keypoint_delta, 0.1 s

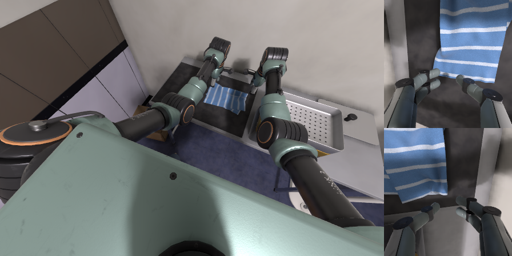R 337 539 522, 11 96 27, 35 -29 89, 30, tips 0 -24 145, 12 23 146, -12 23 146. L 134 548 581, 9 97 23, -36 25 -90, 29, tips 0 24 145, 12 -23 146, -12 -22 147. Base. Camera 1426, 0 89 45, 100 0 0

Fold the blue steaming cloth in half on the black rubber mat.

R500500500498501496501498504t500500500i500500500 L505506499501499502497502495t500500500i500500500m500500500 B500500500
